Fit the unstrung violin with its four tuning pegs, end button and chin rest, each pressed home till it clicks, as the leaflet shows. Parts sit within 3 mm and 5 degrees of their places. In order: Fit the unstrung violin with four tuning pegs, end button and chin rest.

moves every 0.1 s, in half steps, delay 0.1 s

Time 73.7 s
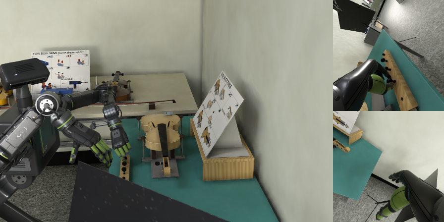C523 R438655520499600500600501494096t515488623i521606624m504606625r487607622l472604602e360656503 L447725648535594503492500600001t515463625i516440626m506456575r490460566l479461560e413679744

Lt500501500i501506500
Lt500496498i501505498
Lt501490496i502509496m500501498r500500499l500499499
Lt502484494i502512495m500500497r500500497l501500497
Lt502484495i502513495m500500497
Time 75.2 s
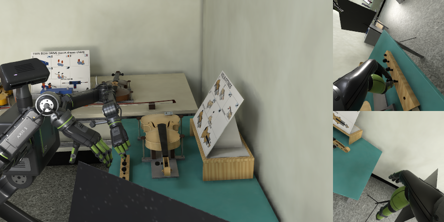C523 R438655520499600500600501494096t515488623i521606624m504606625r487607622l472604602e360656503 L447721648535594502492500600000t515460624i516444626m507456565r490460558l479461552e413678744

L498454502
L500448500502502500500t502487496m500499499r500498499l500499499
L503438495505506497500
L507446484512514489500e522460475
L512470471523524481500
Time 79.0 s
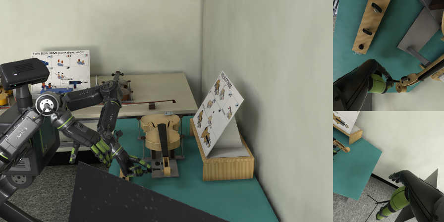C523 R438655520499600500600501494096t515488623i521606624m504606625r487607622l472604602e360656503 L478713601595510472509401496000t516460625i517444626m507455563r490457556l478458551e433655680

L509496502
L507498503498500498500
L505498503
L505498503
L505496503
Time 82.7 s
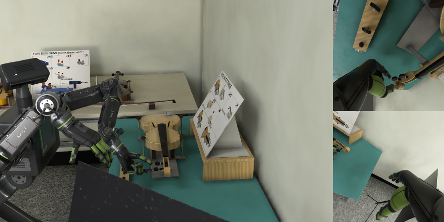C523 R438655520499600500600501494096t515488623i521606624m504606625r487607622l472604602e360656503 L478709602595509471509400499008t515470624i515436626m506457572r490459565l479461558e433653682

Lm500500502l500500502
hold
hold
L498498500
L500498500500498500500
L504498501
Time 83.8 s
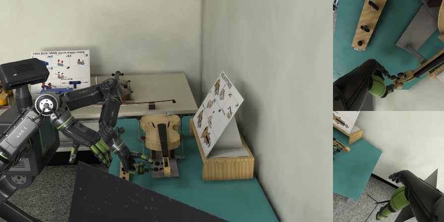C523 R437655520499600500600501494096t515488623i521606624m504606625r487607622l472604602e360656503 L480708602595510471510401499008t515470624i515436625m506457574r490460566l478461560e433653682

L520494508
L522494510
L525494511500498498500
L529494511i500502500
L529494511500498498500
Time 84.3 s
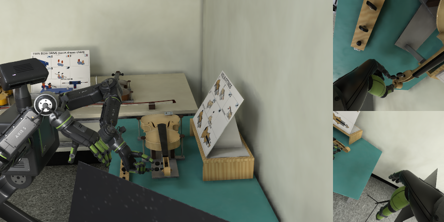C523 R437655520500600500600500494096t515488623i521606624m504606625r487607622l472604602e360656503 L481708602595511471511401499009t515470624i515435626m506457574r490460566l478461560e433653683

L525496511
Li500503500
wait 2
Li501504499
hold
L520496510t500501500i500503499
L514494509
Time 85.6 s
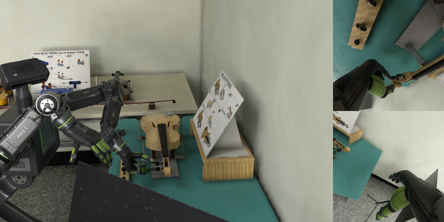C523 R438655520499600500600501494096t515488623i521606624m504606625r487607622l472604602e360656503 L481710603596501473504401512008t515471625i516438625m506457574r490460566l478461560e435659686

L506512499480498490500i499498501
L514504499488500492500i499497501
L519500502
L517498505
L513496505
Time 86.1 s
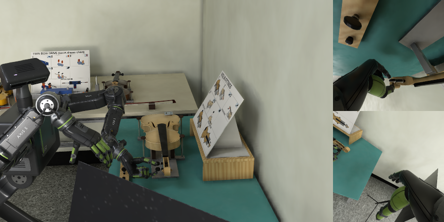C523 R438655520499600500600501494096t515488623i521606624m504606625r487607622l472604602e360656503 L484712602596490474497403525010t515471624i515436625m506457574r490460566l478461560e436664687

L509496502
L502498502
hold
L498498502
hold
Lt500494500i500505500
hold
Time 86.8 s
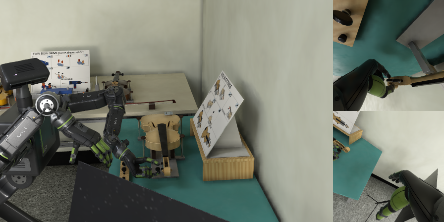C523 R438655520499600500600501494096t515488623i521606624m504606625r487607622l472604602e360656503 L486712602596490474497403525010t515471624i515435626m506457574r490460566l478461560e436664687

Li500506500
Lt500495500i501506500
Lt500495500i500501500
Lt500495500i500500499
Lt500495500
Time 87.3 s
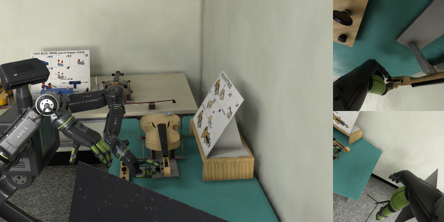C523 R438655520499600500600501494096t515488623i521606624m504606625r487607622l472604602e360656503 L486712602596491474497403525000t515463625i516440626m506457574r490460566l478461560e436664687

Lt500497499i500503499
Lt501495498i501509498m500500499r500500499l501500499
Lt501491496i502514496m500500497r500500497l501500497
Lt502488495i503516495
Lm500500497r500500497
Li502513496m500500497r500500497l501500498
Lm500500497l501499498
Lm500500497r500500497l500500498
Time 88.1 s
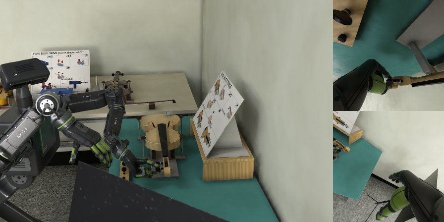C523 R438655520499600500600501494096t515488623i521606624m504606625r487607622l472604602e360656503 L486712602596491474497403525000t515460624i516442626m506456570r490460562l479461556e436664687

Li502513495m500500497r500499497l500500498
hold
L496496501498500500500m500500497r500499497l500499498
L492496500498502502500
L489498498498502502500m500500497r500499498l500499498
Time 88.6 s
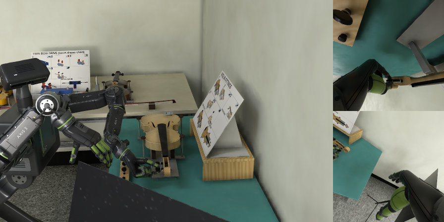C523 R438655520499600500600501494096t515488623i521606624m504606625r487607622l472604602e360656503 L486712602596491474498403526000t515460624i516442626m506456566r490459558l478460553e436664687

hold
hold
Lm500499499r500499499l500499499
hold
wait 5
Lt501494498i501507498
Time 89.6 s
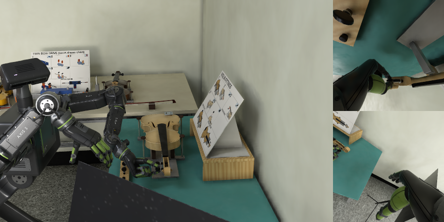C523 R438655520499600500600501494096t515488623i521606624m504606625r487607622l472604602e360656503 L486712602596492474499403526000t515460624i516442625m506455563r490457556l478458551e436664688

L489498498500504502500t499500500i500501500
Lt500502500i500498500
Lt500504500i499496500
L492500500t500509500i499492499m500500502r500501502l500501501
L488500500i499492499m500503504r500503503l501503503
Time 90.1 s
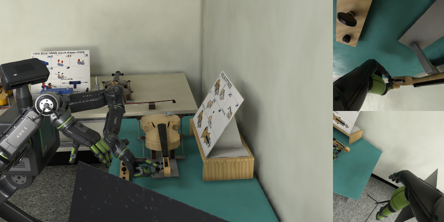C523 R438655520499600500600501494096t515488623i521606624m504606625r487607622l472604602e360656503 L485712602596492472500403526001t515463624i515439626m506455563r490457556l478458551e435664688

L482498502t500506500i500497500m500501507r500502506l500501504
L478496500m500500504r500501504l501501503
L480498500m500500503r500500503l501500506
L484498501m500500502r500500502
L490498502r500500502
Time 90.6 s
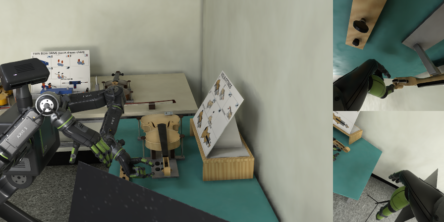C523 R438655520499600500600501494096t515488623i521606624m504606625r487607622l472604602e360656503 L480713601596493472500403526010t515471624i515435626m507457570r490460562l479461558e435664687

Lm500500502r500500502
Lm500500502r500500502
Lm500500502r500500502
Lm500500502
Lm500500502r500500501
hold
Lm499499501
hold
L498496511
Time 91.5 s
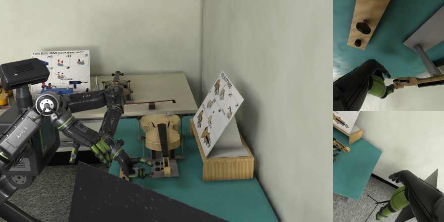C523 R438655520499600500600501494096t515488623i521606624m504606625r487607622l472604602e360656503 L480713601596493472500403526010t515471624i515435626m506457574r490460566l479461559e435664687

L496492521502498500500
L494488530e497484515
L495488534502498498500e496482521
L506490529
L514494520502500500500
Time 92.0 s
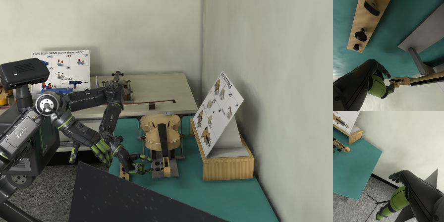C523 R438655520499600500600501494096t515488623i521606624m504606625r487607622l472604602e360656503 L479711608596492473499403524010t515471624i515435626m506456574r490460566l479461559e435661691

L518496511
L519496504
L515498503
L511498504
L505498503
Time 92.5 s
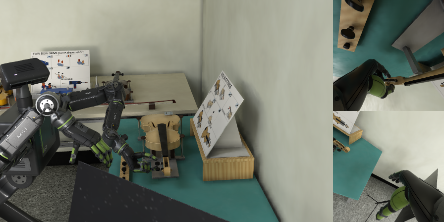C523 R438655520499600500600501494096t515488623i521606624m504606625r487607622l472604602e360656503 L484710609596492473499403524010t515471624i515435626m506456574r490460566l479461559e435660694

L500498502
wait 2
Lt500496500i500505500
hold
Li500506500
Lt500496500i501506500
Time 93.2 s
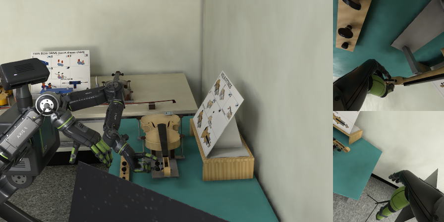C523 R438655520499600500600501494096t515488623i521606624m504606625r487607622l472604602e360656503 L485710609596492473499403524004t515467624i516440626m506456574r490460566l479461559e435660694

Li501506500
Lt500497500i500501499
Lt500496500i500500499
hold
Lt500496500
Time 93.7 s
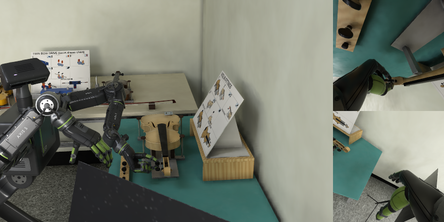C523 R438655520499600500600501494096t515488623i521606624m504606625r487607622l472604602e360656503 L485710609596492473499403524000t515463624i516441626m506456574r490460566l479461559e435661694

Lt500498499i500504499
Lt501494497i501509497m501500498r500500499l500500499
Lt501490496i502513495m501500497r500500497l500500497
Lt501489496i502513495m500500497
Li502512496m500500497r500500497
Lm500500497r500500497l501499498
Lm500500497l501499498
Lm500500497r500500497l500499498
hold
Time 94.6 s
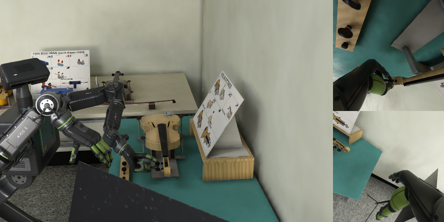C523 R438655520499600500600501494096t515488623i521606624m504606625r487607622l472604602e360656503 L485710609596493473499403523000t515461624i516443625m506456569r491460561l479460555e435660694

L496496503m500500497r499499497l500500498
hold
Lt502490497m500500497l500499498
hold
Lm500499498r500499499l500499498
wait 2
Lm500500499r500498499
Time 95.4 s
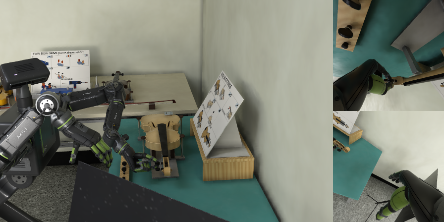C523 R438655520499600500600501494096t515488623i521606624m504606625r487607622l472604602e360656503 L485710609596493473499403524000t515461624i516443625m507455563r490458556l478458551e435660694

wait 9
Lt501495498i501506498
L498496500500502500500t499500500i500501500
Lt500502500i500498500
L496496503500500500500t500504500i499496500
L492498502t500508500i499493500m500500502r500501502l500501501
L488498500i499493499m500503504r500503503l501503503
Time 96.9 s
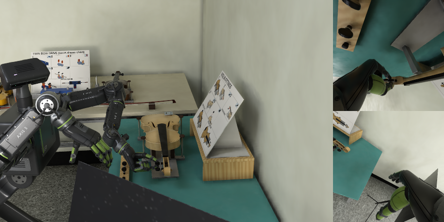C523 R438655520499600500600501494096t515488623i521606624m504606625r487607622l472604602e360656503 L485710609596493473499403523001t515463624i516440625m507455563r490457556l478458551e435660694

L480498500i499496500m500500505r500501505l500501504
L476498501i500499500m500502505r500501503l500501503
L480498500t500501500m500500507r500499505l500500506
L486498501r500501505
L492498502i500501500m499499504r500501505
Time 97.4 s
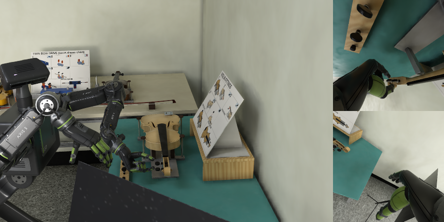C523 R438655520499600500600501494096t515488623i521606624m504606625r487607622l472604602e360656503 L480710609596493473499403523009t515470624i515434625m507457571r490459562l478461557e435660694

hold
Lm500500501
Lm500500501
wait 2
L500498502
L504498501498500500500l501501500
L511498502496500501500
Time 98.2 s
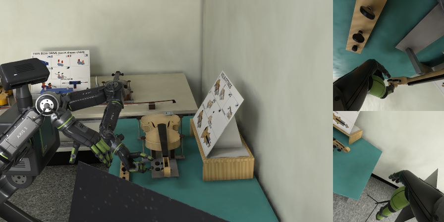C523 R438655520499600500600501494096t515488623i521606624m504606625r487607622l472604602e360656503 L480710609596493473499403523010t515471624i515435625m506457574r490460566l478460559e435660694

L513498503496500499500
L515498505496500499500
L513498505496500499500
L511498504
L507498503498500500500
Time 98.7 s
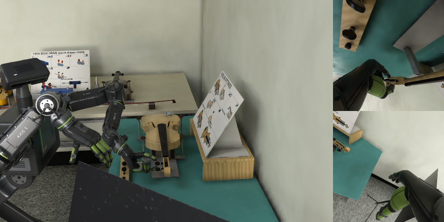C523 R438655520499600500600501494096t515488623i521606624m504606625r487607622l472604602e360656503 L484710609596492473499404527010t515471624i515435625m506457574r490460566l479461559e435662695

L502498502
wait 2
L498498502
Lt500496500i500505500
hold
Li500505500
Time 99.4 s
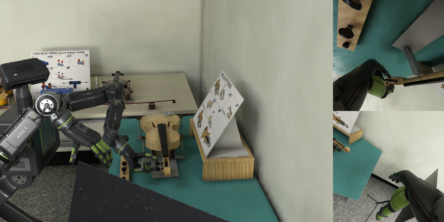C523 R438655520499600500600501494096t515488623i521606624m504606625r487607622l472604602e360656503 L484710609596492473499404527007t515469624i515437626m506457574r490460566l479461559e435662695

Lt500497500i500505500
Lt500497500i500505500
Li500505500
Lt500497501i500501500
Lt500497500
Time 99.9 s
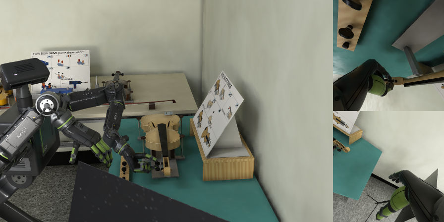C523 R438655520499600500600501494096t515488623i521606624m504606625r487607622l472604602e360656503 L484711609596492473500404527000t515464624i516442626m506457574r490460566l479461559e435662695

Lt500496500
Lt500498499i500504499
Lt501494498i502509497m500500499r500500499
Lt501490496i502514495m500500497r500500497l500500498
Lt502487496i503515495l501500497
Lm500500497r500500497
Lm500500497r500500497l501499497
Lm500500497r500500497
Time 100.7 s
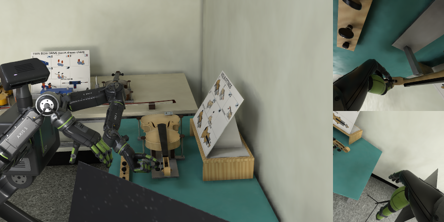C523 R438655520499600500600501494096t515488623i521606624m504606625r487607622l472604602e360656503 L484711609596492473500404527000t515462624i517444626m506456571r490460563l480461557e435662695

Lm500500497r500500497l500500498
Lm500500497r500500497l500500498
L500496502
L501496504498500498500m500500497r500499498l500499498
hold
L501496504500498498500
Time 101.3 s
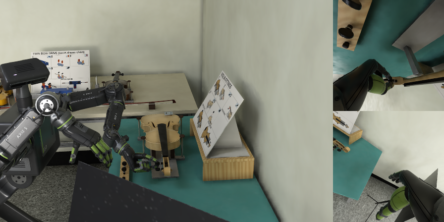C523 R438655520499600500600501494096t515488623i521606624m504606625r487607622l472604602e360656503 L484710609596491473499404528000t515461624i517444626m506456565r491460558l479460552e435662696

L500496502t502489496m500499498r499499499l500499499
hold
hold
Lt503489496r500499499l500499499
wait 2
L500496502500500500500t501494498i500507497
L498496502t499500500i499500500r500500501l500501501
L498494502500502500500t500502500i500498500
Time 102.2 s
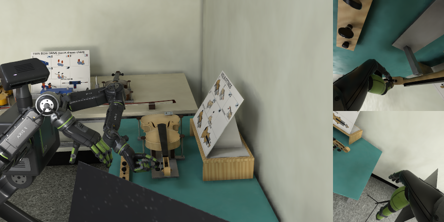C523 R438655520499600500600501494096t515488623i521606624m504606625r487607622l472604602e360656503 L485710609596491474499404528000t515462624i517444626m506455563r490458556l478458551e435662695

Lt500504500i500496500
L494496501t501509500i500492499m500500502r500501502l500500501
L486498501i499492499m500500504r500500503l500500502
L480498500i498495499m500501504r500501503l501502505
L477498498t500502500i499499500m500501507l500501504
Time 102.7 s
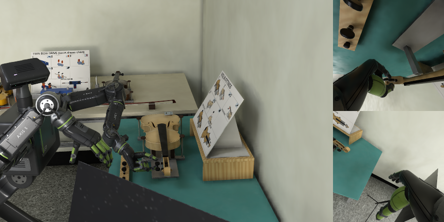C523 R438655520499600500600501494096t515488623i521606624m504606625r487607622l472604602e360656503 L483710609596491473499404528009t515469624i516435625m506455565r490459559l478459553e435662696

L477498498i499502500m500500504r500502504l500500502
L484498501m500499504l500500502
L490498502m500500502r500501503
Lm500500502r500500502
Lm500500502l501500502
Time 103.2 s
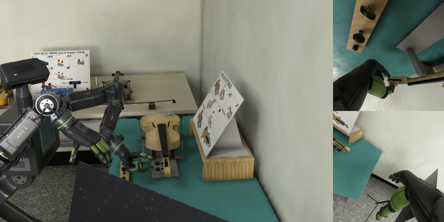C523 R438655520499600500600501494096t515488623i521606624m504606625r487607622l472604602e360656503 L479710609596491473499404528011t515471624i515435625m506456572r490461564l478460558e435662695

Lm500500502r500499501
Lr500499501
Lr500499501l500501501
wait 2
Rm500499500
Ri498500500m500485500r500492501l500499501
Ri496500500m500453485r500462496l502480507
Ri495500500m501445465r502437471l505448498
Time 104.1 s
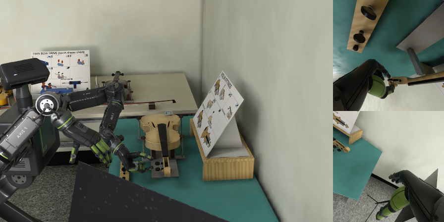C523 R438655520499600500600501494096t515488623i520606624m504597625r487602622l472603603e360656503 L479710609596491473499404528010t515471624i515435625m506456574r490460566l478461560e435662695

Rm502457453r502446450l507437471
Ri498500500m502482464r502473451l505458452
Rr501495472
Rm501499494l500500482
hold
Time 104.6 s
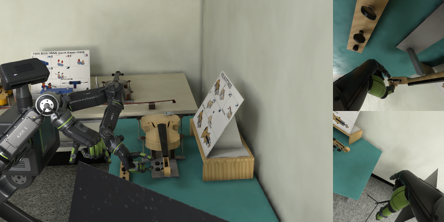C523 R438655520499600500600501494072t515488623i516605624m506544575r490540568l478539562e360656503 L479710609596491473499404528010t515471624i515435625m506456574r490460566l478461560e435662695

Rt500511501i500489501r500500498l501500498 L492498502
Rr500500499 L480496500
Rt500514501i500486501 L467490499498498502500
Rt500512500i500487500 L457482499493498507500
Rt500513500i500487500 L459476500485496517500
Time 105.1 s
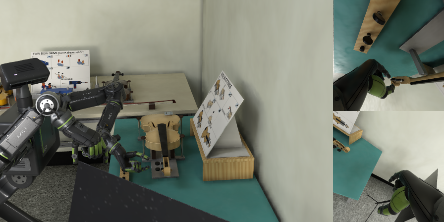C523 R438655520499600500600501494052t515501624i516591625m507544574r490540566l479539560e360656503 L474709609596493474500404529010t515471624i515435625m506456574r490460566l479461560e435661695

Rt500513500i500488500 L472468502476492531500
Rt500512500i500488500 L484462503468490541500
Rt500510500i500488500 L491460504466488544500
Rt500509500i500488500 L491460506466490544500
Rt500509500i500490500 L491460506466490544500e491494535
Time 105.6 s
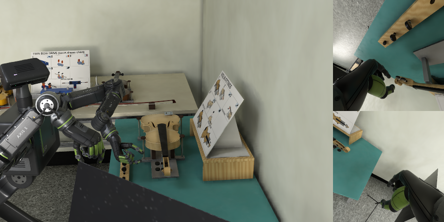C523 R438655520499600500600501494024t515519624i516571625m507544574r490540566l479539560e360656503 L468701609596520481527419553010t515471624i515435625m506456574r490460566l479461560e433659702

Rt500510500i499495500 L493460507466490544500
Rt500502499i500496499 L496460509466490544500
Rt501515496i502483495m500500498r500501498l500500498 L498462513466490544500
Rt500505499i500495499m499500500r500500499l500500499 L501464514466490544500
Rt501518495i502485495m500500498r500500498l500501498 L503464516466490544500
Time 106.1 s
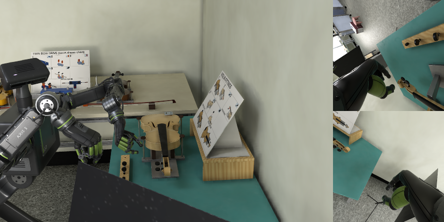C523 R438655520499600500600501494002t516533623i516556623m507544573r490540565l479539559e360656503 L467692611583552478547457577010t515471624i515435625m506456574r490460566l479461560e431660712

Rt499496502i498509503m500500501r500500501l500500501 L506464519466488544500
L508466521466488544500
Ri498511503 L511470524466490544500
Rt500496501 L513472526466490544500
L513474526466490544500
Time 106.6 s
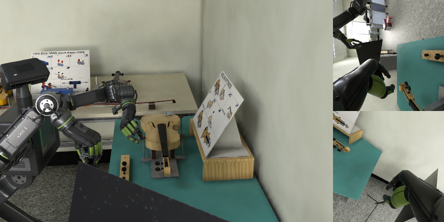C523 R438655520499600500600501494007t515531624i515562625m506544574r490540566l479539560e360656503 L469684616558574465547504588010t515471624i515435625m506456574r490460566l479461560e429668720

L513476524469490539500
L510482520475492529500e493520516
L507488513486496519500
L501494506493498507500
hold
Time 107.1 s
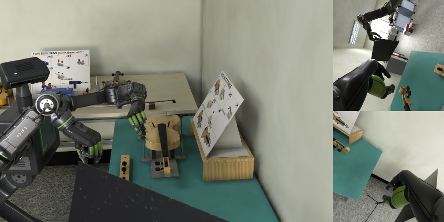C523 R438655520499600500600501494008t515531624i515563625m506544574r490540566l479539560e360656503 L471680620539579452535535587010t515471624i515435625m506456574r490460566l479461560e428675724

L498498502500500500500
hold
hold
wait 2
R497494505
R495494505
